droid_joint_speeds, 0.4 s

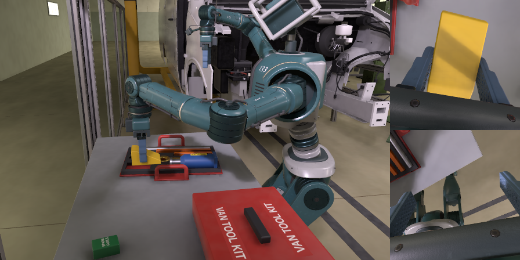R joints 151 50 -118 110 -49 98 -126, 350 -226 343, 0 0 -100, 0 -100 0, 110. L joints 82 59 -74 95 -93 100 52, 478 335 137, -1 0 -100, -30 95 0, 52. Torso joints 389. Base. Camera 193 1206 518, 14 -94 -32, -99 -14 0

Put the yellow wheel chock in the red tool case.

[0.00, 0.00, 0.00, -0.01, 0.00, 0.01, 0.00, 0.00, 0.07, -0.70, -0.05, -0.41, -0.09, 0.03, 0.12, 0.61, -0.003, 0.000, 0.000, 0.000]
